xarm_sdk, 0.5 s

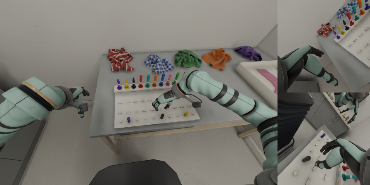R 395 -163 86, 2 0 -100, 5 100 0, 31, tips 12 17 105, 20 61 106, 5 61 106. L 399 169 177, 0 0 -100, -100 0 0, 81, tips 13 10 103, 18 -89 104, 3 -90 105. Base. Camera 151 -11 540, 61 -9 -79, -13 -99 2
right.set_servo_cartesian([395.3, -162.9, 86.4, -180.0, 0.9, 177.4])
right.set_gripper_position(328)
right.move_thumb(12.3, 17.1, 104.8)
right.move_index(20.3, 60.7, 105.7)
right.move_middle(5.1, 60.9, 105.8)
left.set_servo_cartesian([399.0, 169.3, 177.5, 179.7, -0.1, -89.9])
left.set_gripper_position(850)
left.move_thumb(12.7, 10.3, 103.3)
left.move_index(17.8, -89.1, 104.2)
left.move_middle(3.4, -89.6, 105.2)
base.move(0.0, 0.0, 0.0)

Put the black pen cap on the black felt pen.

right.set_servo_cartesian([374.7, -174.1, 69.5, -179.7, 0.3, 177.6])
right.set_gripper_position(331)
right.move_thumb(12.2, 17.4, 104.8)
right.move_index(20.3, 60.1, 105.7)
right.move_middle(5.1, 61.0, 105.7)
left.set_servo_cartesian([399.7, 169.4, 177.1, 179.8, 0.0, -89.9])
base.move(0.1, 0.0, 0.0)
